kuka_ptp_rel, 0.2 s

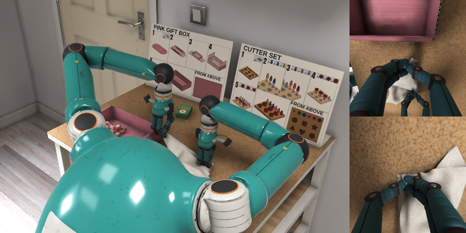R joints 112 32 -69 99 87 -95 -100, 443 45 15, 0 0 -100, -98 -19 0, 0, tips 0 -13 143, 12 0 144, -12 -2 144. L joints 136 86 -96 127 -72 81 66, 414 221 86, -1 0 -100, 100 -1 -1, 0, tips 0 4 142, 12 -6 145, -12 -6 145. Torso joints 346. Base. Camera -496 -550 897, 67 53 -53, 62 -78 0

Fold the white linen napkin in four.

R: PTP_REL {A1 0.05, A2 -0.09, A3 0.02, A4 -0.29, A5 0.01, A6 -0.02, A7 -0.19}
R: SET_middle({middle_x 0.0, middle_y -0.9, middle_z -0.3})
